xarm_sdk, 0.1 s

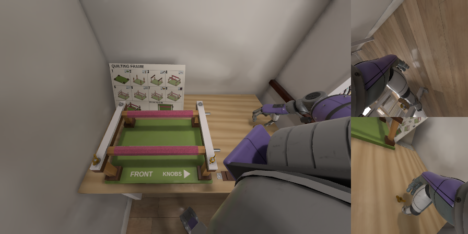R 141 -671 812, -1 0 -100, 99 15 -1, 42, tips 15 18 124, 24 75 125, 6 75 125, -10 40 66. L -195 246 483, -65 -65 -40, 31 -70 64, 96, tips 15 12 123, 21 -106 124, 4 -106 125, -13 -107 122. Base. Head -40 50. Camera 140 -50 1325, 49 -42 -76, -64 -76 0
right.set_servo_cartesian([141.0, -671.2, 811.8, -179.7, 0.0, 98.4])
right.set_gripper_position(370)
right.move_thumb(14.9, 18.3, 124.4)
right.move_index(23.6, 75.3, 125.4)
right.move_middle(5.8, 75.0, 125.0)
right.move_ring(-9.8, 40.2, 65.8)
left.set_servo_cartesian([-195.5, 246.5, 483.2, 121.6, 41.0, -22.7])
left.set_gripper_position(850)
left.move_thumb(15.1, 12.1, 123.1)
left.move_index(21.1, -105.7, 124.2)
left.move_middle(4.0, -106.2, 125.3)
left.move_ring(-12.5, -106.9, 121.5)
base.move(0.0, 0.0, 0.0)
head.move(-40.1, 49.7)

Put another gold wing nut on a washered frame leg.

right.set_servo_cartesian([143.3, -663.8, 800.8, -180.0, -0.3, 98.9])
right.set_gripper_position(292)
right.move_thumb(14.9, 23.3, 124.4)
right.move_index(23.6, 70.3, 125.4)
right.move_middle(6.8, 71.0, 125.0)
right.move_ring(-9.8, 40.2, 65.9)
left.set_servo_cartesian([-195.5, 246.5, 483.2, 121.6, 41.0, -22.8])
base.move(0.0, -0.1, 0.0)
